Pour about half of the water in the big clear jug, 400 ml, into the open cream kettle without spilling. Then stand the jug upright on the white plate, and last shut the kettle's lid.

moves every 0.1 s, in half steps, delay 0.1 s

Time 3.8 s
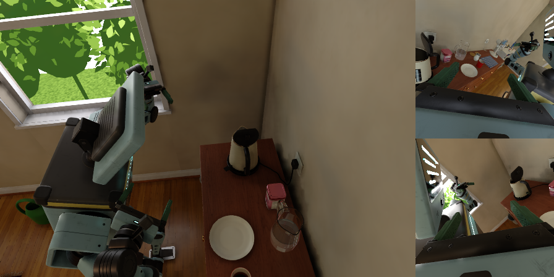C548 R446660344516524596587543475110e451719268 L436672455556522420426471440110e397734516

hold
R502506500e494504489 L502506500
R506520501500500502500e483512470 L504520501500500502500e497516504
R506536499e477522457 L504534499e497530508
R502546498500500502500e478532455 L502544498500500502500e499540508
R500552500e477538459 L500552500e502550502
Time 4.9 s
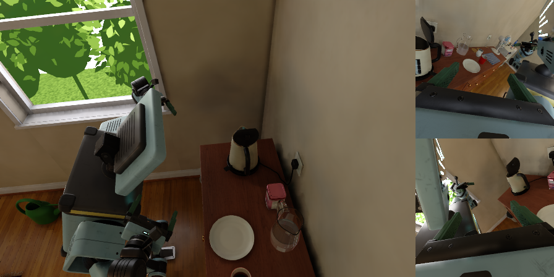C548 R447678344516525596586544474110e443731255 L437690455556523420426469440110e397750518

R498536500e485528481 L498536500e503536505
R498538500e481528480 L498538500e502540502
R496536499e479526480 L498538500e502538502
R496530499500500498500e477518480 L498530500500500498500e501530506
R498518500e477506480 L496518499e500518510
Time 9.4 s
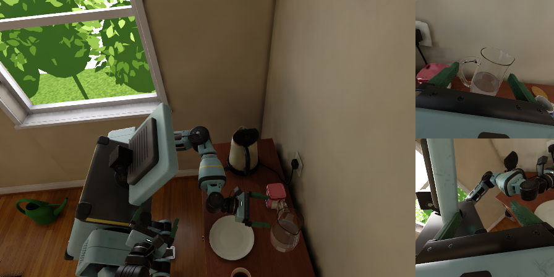C548 R446690344516524596587543475110e434739246 L542740362598520490490499401110e474717446

L508504477e497498463
Le498494487
hold
hold
L500502498
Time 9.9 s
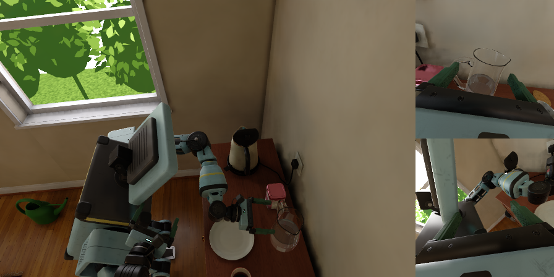C548 R446690344516524596587543474110e434739246 L544741358598517493493500400110e473715436

hold
L504504499500502500500
L511516494500506500500e499494496
L522530492500510502500e498492498
L528538489499514504500e498492498
L532540490499514504500e499500494
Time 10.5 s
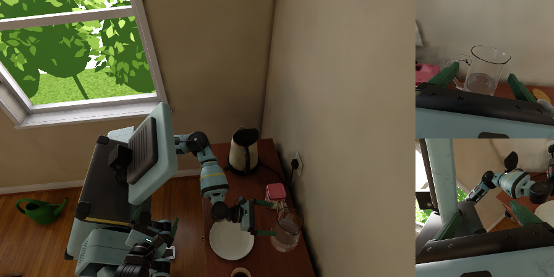C548 R446690344516524596587543474110e434739246 L546744357598518489489500401110e473714435

L536526490500510502500e500510490
L538518491e499516484
L538514493e497516481
L538510493
L540506493
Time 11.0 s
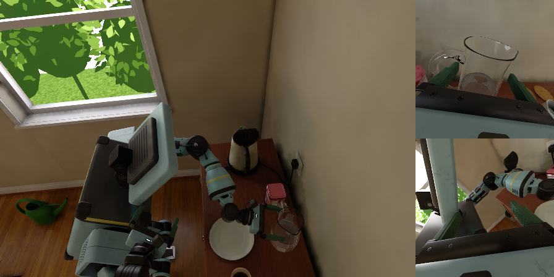C548 R446690344516524596587543474110e434739246 L556751354596520482482500402110e473717432

L536508492
L534506494
L525506497
L513502498
hold
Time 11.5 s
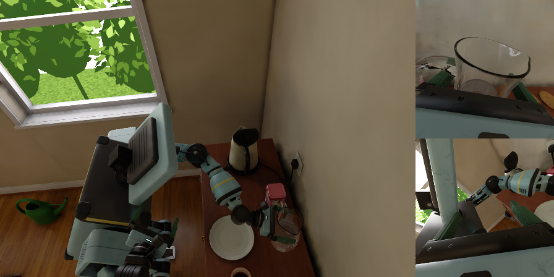C548 R446690344516524596587543474110e434739246 L566753352596520482482500402110e472722425

hold
L500500502500500500460
L502500502500500500460
L502500500500500500460
hold
L498500498500500500460
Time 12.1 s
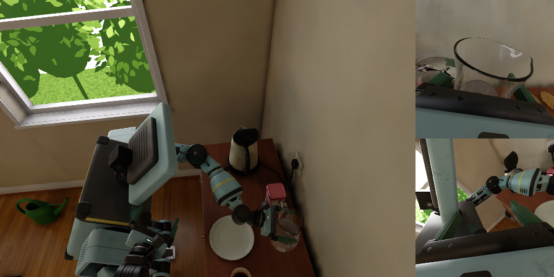C548 R446690344516524596587543474110e434739246 L566753352596520482482500402102e472722425

L498500498500502500490
L498500498500502500490
L498490498500500500490
L498476498
L498460498
L500444502
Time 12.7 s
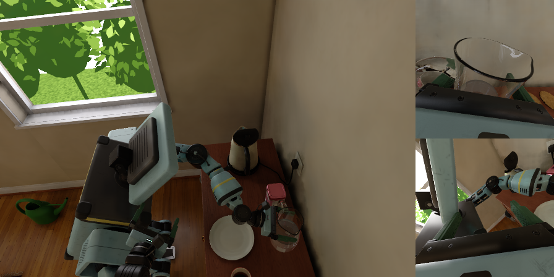C548 R446690344516524596586543475110e434739246 L566753352596521482481500402101e472722425

L497440504
L498448502e498466502
L498466500
hold
hold
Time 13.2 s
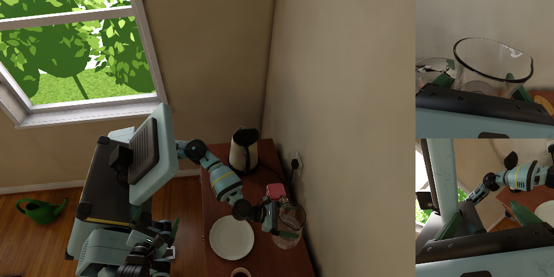C548 R446690344516524596586543475110e434739246 L566742352596520482481500402101e472715426

L498492502
hold
hold
L498490502
L496490501
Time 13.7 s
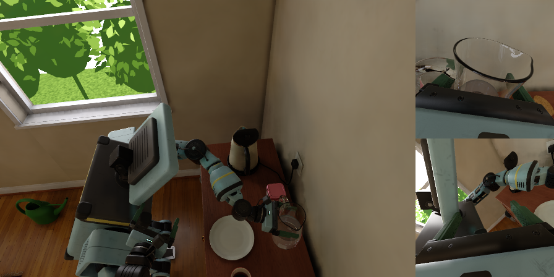C548 R446690344516524596586543475110e434739246 L566742352596520482481500402101e472715426

L496490501
hold
hold
L491478506
L485460514
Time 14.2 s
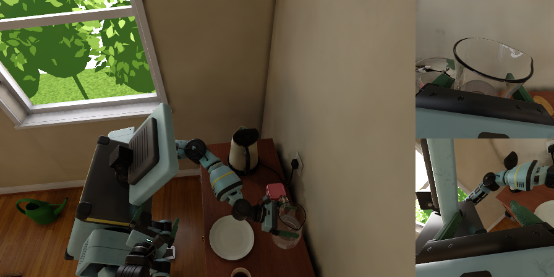C548 R446690344516524596586543474110e434739246 L566742352596520482481500402101e472715426

L481434527502502498500
L475416538
L473404548502502498500e493430562
L472402552502502500500e486428563
L473402560504502501500e482432566
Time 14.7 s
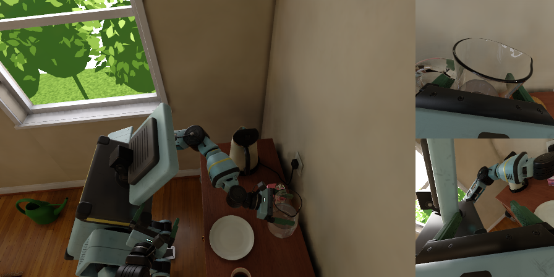C548 R446690344516524596586543475110e434739246 L561726360596520481480501402101e471703438

L472406564504502499500e477438569
L473410568504502499500e472444572
L473412570504502499500e467444569
L472414574506500499500e463450568
L472418576506500499500e463460568
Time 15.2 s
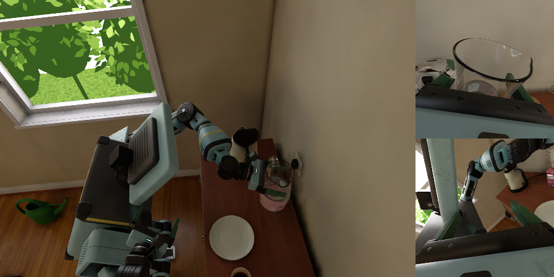C548 R446690344516524596586543475110e434739246 L554704377595522480479505402101e465687457

L473420578506502499500e468478571
L473420580508502499500e472494572
L475422581510500500500e476502565
L475424581510500500500e476508563
L474426583510502500500e477512561
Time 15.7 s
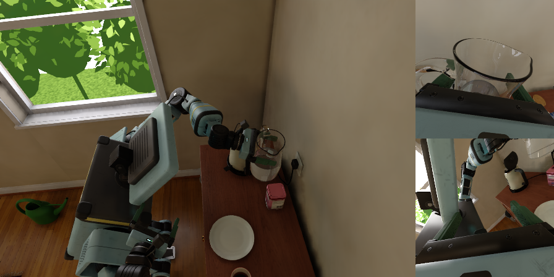C548 R446690344516524596586543475110e434739246 L548685398595524482478512403101e457682475

L476428585511502498500e475514556
L478432587513502498500e478518551
L477436589514502499500e473508548
L477444593518502499500e469506547
L474452597520502500500e469512545
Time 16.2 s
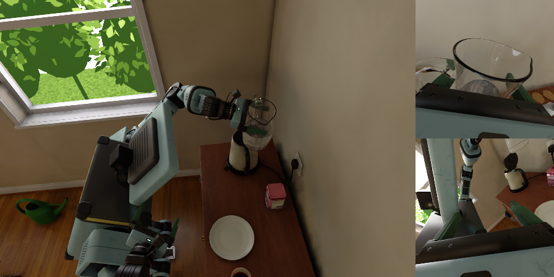C548 R446690344516524596586543475110e434739246 L542668422595527483477522405101e450685490

L475470603524502500500e467514547
L477486603529502499500e460514552
L479510600531502498500e455520555
L481534594533500500500e455530555
L482556584532500502500e458538551
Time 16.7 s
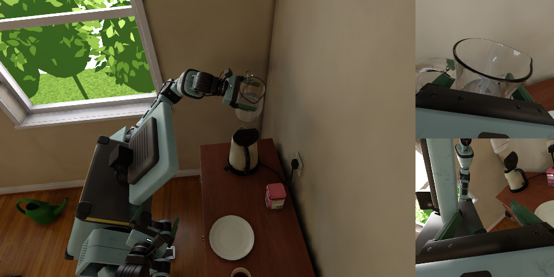C548 R446690344516524596587543474110e434739246 L537664449595530488476543413101e440690504

L485570572530500502500e459540547
L488580563528502501500e459544543
L489582557526502503500e461540537
L491586551526500503500e461540533
L491588547524500500500e466544528
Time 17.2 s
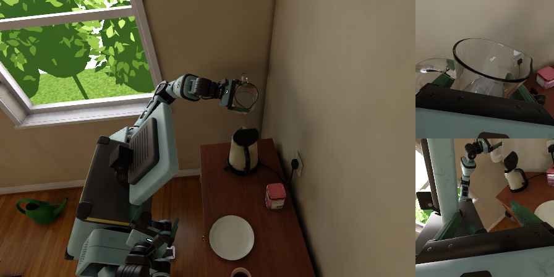C548 R446690344516524596586543474110e434739246 L534685470594532494474562426101e428702517

L494590546524500502500e465542526
L494588546522500502500e466532520
L494584542522500500500
L497578538522498502500
L499556528518498501500
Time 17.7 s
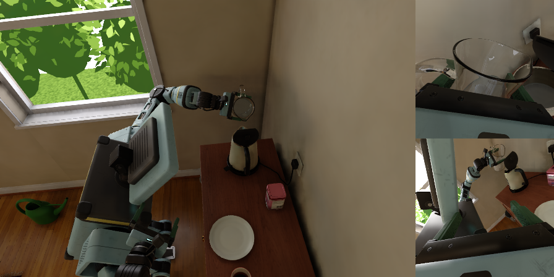C548 R446690344516524596586543474110e434739246 L533711482594533499474573437101e418714524

L499534518514500501500
L497512508
hold
hold
hold
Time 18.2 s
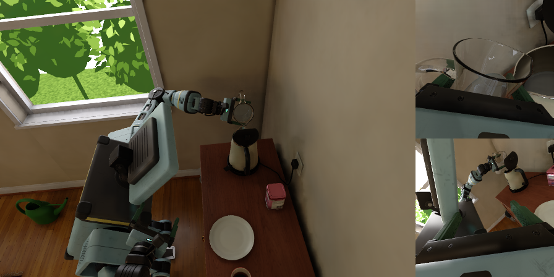C548 R446690344516524596586543474110e434739246 L534722487594534501473576441101e416717525

hold
hold
hold
hold
hold
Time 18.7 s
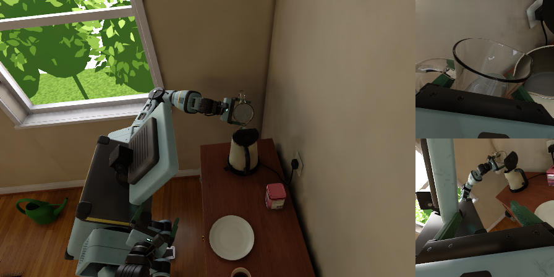C548 R446690344516524596586543474110e434739246 L534721487594534501473576441101e416717525

L496490497
hold
hold
L496492497
hold
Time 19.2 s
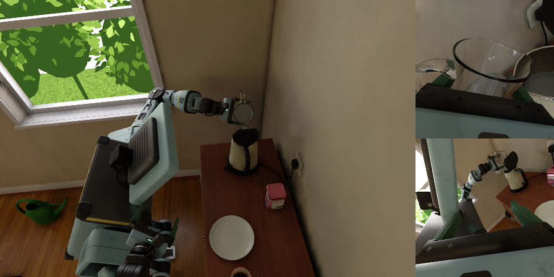C548 R446690344516524596586543474110e434739246 L534721487594534501473576441101e416717525

L496492497508500499500
L496490499514500499500
L496488499522500500500
L494486499528500501500
L494486497531500500500
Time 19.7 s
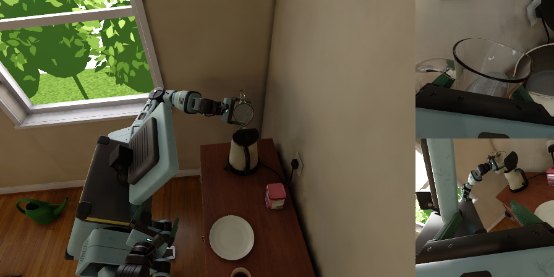C548 R446690344516524596586543474110e434739246 L534721487594533503474579445101e416717525

L496484497531500500500
L497482495529500499500
L497482493524500500500
L497486495516502499500
L496490497513502498500
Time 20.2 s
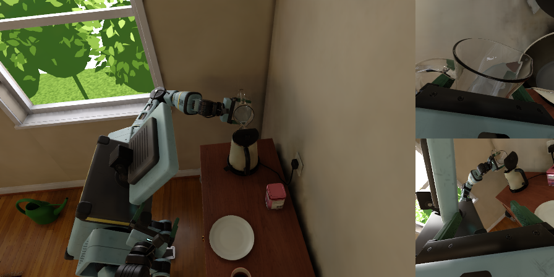C548 R446690344516524596586543474110e434739246 L533719486594532510473589463101e419716524

L496492499514500501500
L496490497514498501500
L497488495513500498500e500488498
L496490497512500500500
L496490499512500500500
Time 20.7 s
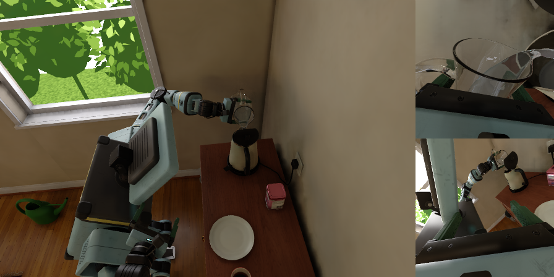C548 R446690344516524596586543474110e434739246 L533718486594531512474591467101e419715524

L496490497512500500500
L496492497
L496490497510500500500
L498490498513500498500
hold
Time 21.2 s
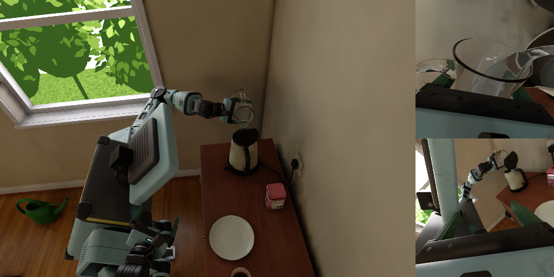C548 R446690344516524596586543474110e434739246 L533718486594531513473592471101e419714524

L496492497510500500500
L496490497510500500500
L496490497510502500500
L496492497510502500500
L496492499510500500500
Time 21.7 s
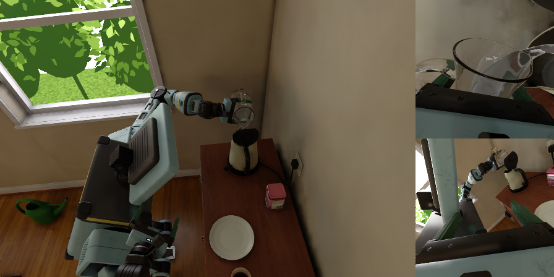C548 R446690344516524596586543474110e434739246 L533717485594530513474593474101e420714523

L496490497510498500500
L496490497510500500500
L498490498510500500500
L498492498510500500500
L496492497510500500500
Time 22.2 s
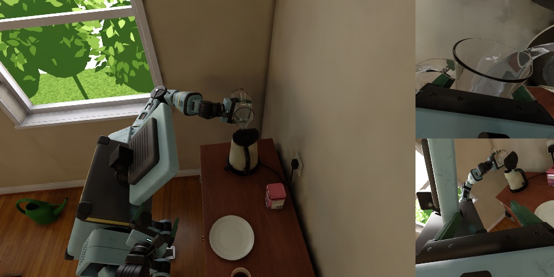C548 R446690344516524596586543474110e434739246 L533717485594530515474594477101e420714523

L496492497510500500500
L496492497510500500500
L496492497510500500500
L498492498510500500500
L498492498510500500500
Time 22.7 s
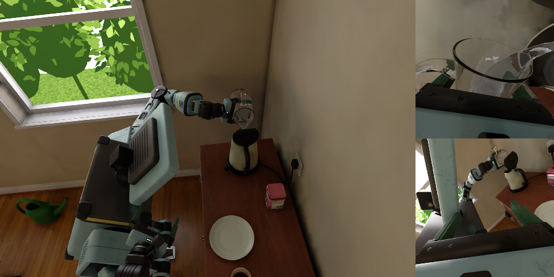C548 R446690344516524596586543474110e434739246 L533716485594530516474594480101e421713523

L496492497510500500500
L496492497510500500500
L496492497510500500500
L498492498510500500500
L498492498510500500500
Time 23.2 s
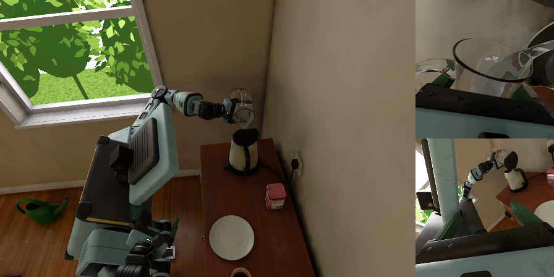C548 R446690344516524596586543474110e434739246 L533716484594529517474595483101e421713523

hold
L496496501498500500500
L497502506486500499500
L496508509478500500500
L498510512472500499500
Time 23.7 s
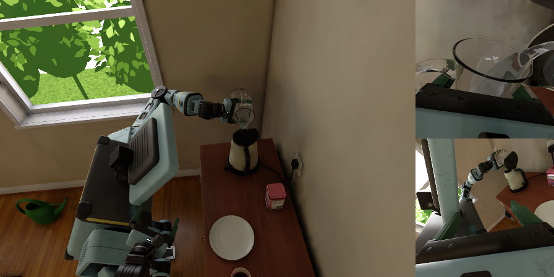C548 R446690344516524596586543474110e434739246 L533717485594530515474594477101e421714523

L496510509470500498500
L497508508472500499500
L497504504478500500500
L498502502484500501500
L496496501492500499500
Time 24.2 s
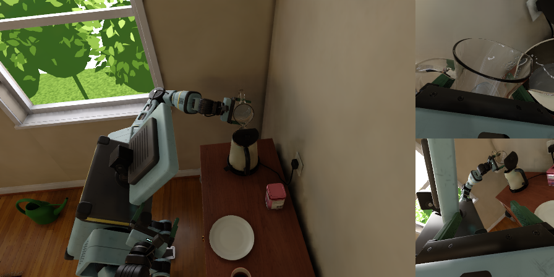C548 R446690344516524596586543474110e434739246 L534721487594533504473582449101e417717525

hold
hold
hold
L499494496506500501500
hold
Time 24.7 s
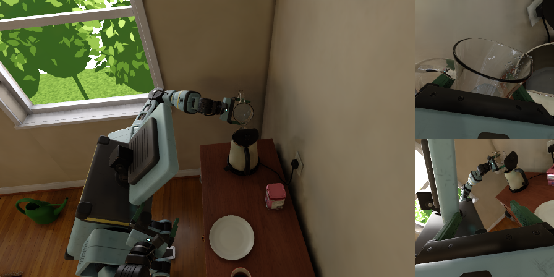C548 R446690344516524596586543474110e434739246 L533721488594533502474578444101e416717525

hold
hold
hold
hold
L498496502
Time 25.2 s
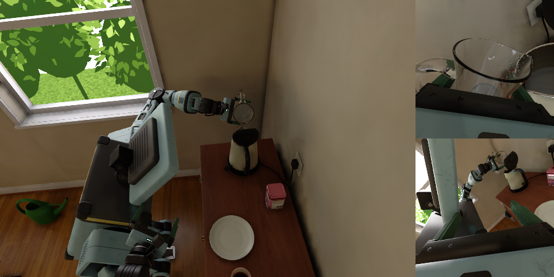C548 R446690344516524596587543474110e434739246 L533721487594534502473578444101e416717525

hold
hold
hold
hold
hold
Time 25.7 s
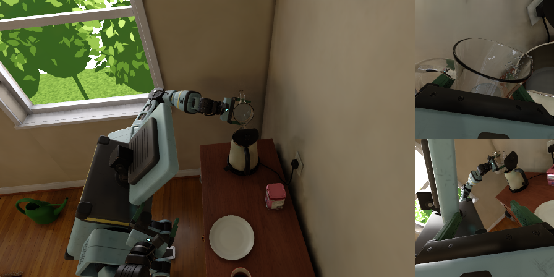C548 R446690344516524596586543474110e434739246 L534721488594534502473578444101e416717525

hold
hold
hold
hold
hold
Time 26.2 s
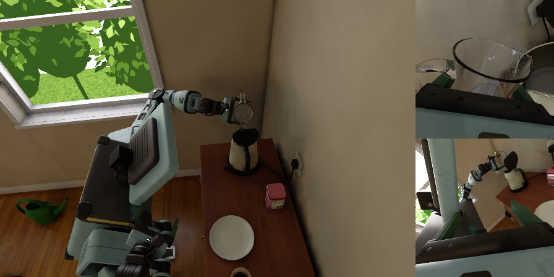C548 R446690344516524596586543474110e434739246 L534721488594534502473578444101e416717525

hold
hold
hold
hold
L487482492502502500500
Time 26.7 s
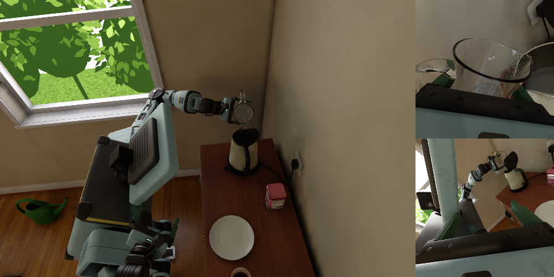C548 R446690344516524596586543474110e434739246 L534721488594534502473578444101e416717525

L475468483498504500500
L456448472490506498500
L442436463484508499500
L433428453480512500500e468486506
L431428446478512500500e468484506
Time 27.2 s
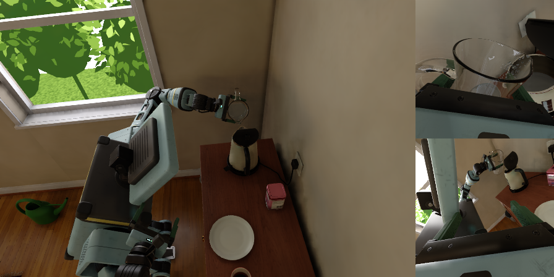C548 R446690344516524596587543474110e434739246 L525713482594534495471571436101e412716526

L429430442475514502500
L430434438473514503500
L433440433473516503500
L438450428473516503500
L443464422473518503500
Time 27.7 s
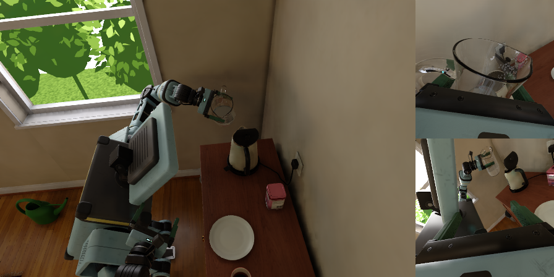C548 R446690344516524596587543475110e434739246 L507696467591534474460549423101e406713527

L451474416473520505500
L460488409474520507500
L468502400474520507500
L479516394478522508500e530488493
L491524393482522507500e545486490
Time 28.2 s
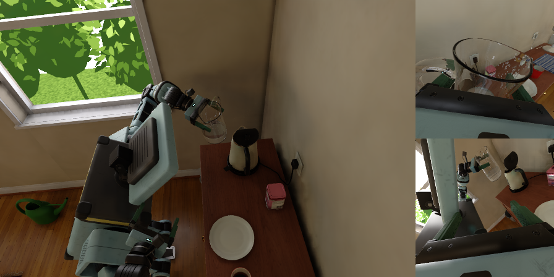C548 R446690344516524596587543474110e434739246 L494692443582528450444524421101e408712526

L503530397489520506500e560486483
L513538399491518506500e571488477
L520546402495516507500e579492470
L524546405495514505500e582500464
L525550407497512506500e583508458
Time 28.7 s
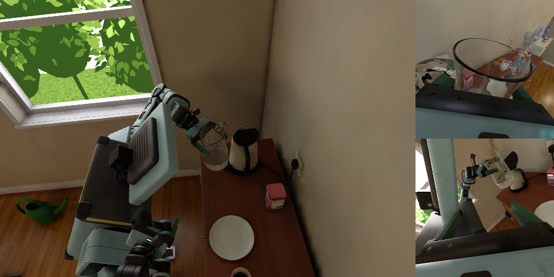C548 R446690344516524596587543474110e434739246 L495701415570525433429510430101e425708520

L523552409499512504500e582514452
L523552411502512502500e580524452
L521552410500512502500e577530447
L518556412499512504500e570536440
L516562412501510506500e567544437
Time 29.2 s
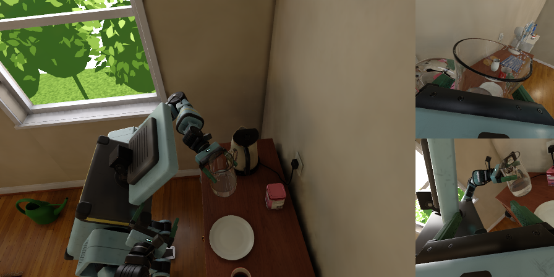C548 R446690344516524596587543474110e434739246 L502715391560524424421507439101e448714506

L514556411499510504500e559542436
L512558411500510502500e551542434
L512556413500510502500e546542429
L510560414501510504500e539544432
L508558424501508504500e530542438
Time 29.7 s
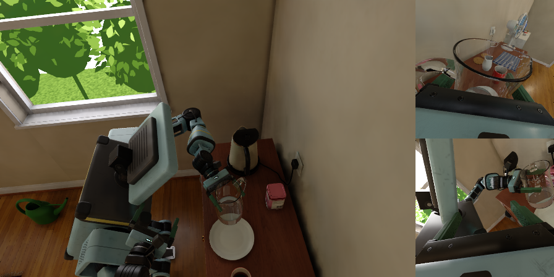C548 R446690344516524596587543474110e434739246 L506732366552524418415504448101e463728488

L505556438500508502500e518550448
L501550464e506552469
L499538484e499540486
L497518493e499516496
Le500502502
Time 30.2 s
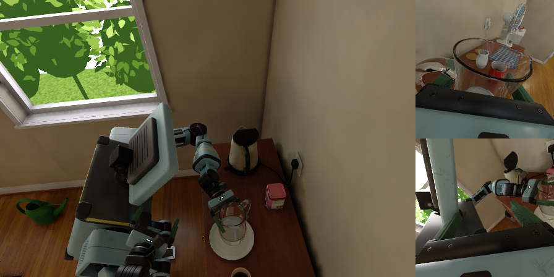C548 R446690344516524596586543474110e434739246 L507746352547524415412502452101e467741475

Le499496504
L498496502500500500500e501494504
L500496502498500500500e499498504
Le499496504
Le502492502
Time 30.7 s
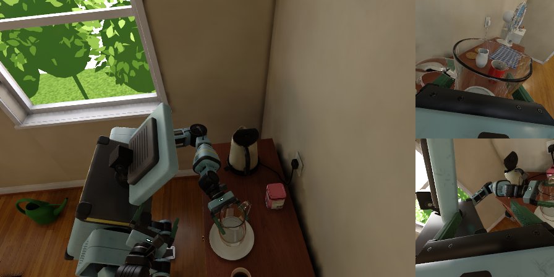C548 R446690344516524596586543475110e434739246 L507747352547523415412501452101e467742475

L498496500500500500500e502496502
Le500498502
Le500496502
L500494502500500498500e500496502
Le502494502
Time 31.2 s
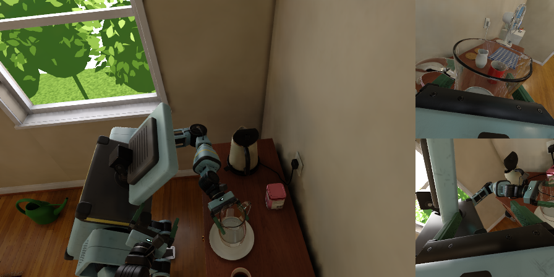C548 R446690344516524596587543474110e434739246 L507747352546523414412501452101e467742475

hold
L498496502500500500500
hold
L498500498
L499504496
